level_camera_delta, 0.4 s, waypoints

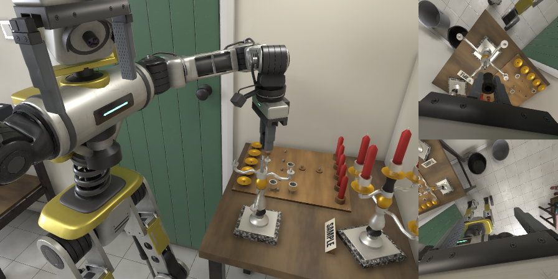R -143 116 348, 0 100 0, -45 0 -89, 110. L 131 381 644, 0 100 1, -20 -1 98, 22. Base. Camera 648, -2 50 87, 100 3 0

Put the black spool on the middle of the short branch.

R500501500 L492502487499500500494 B500500500
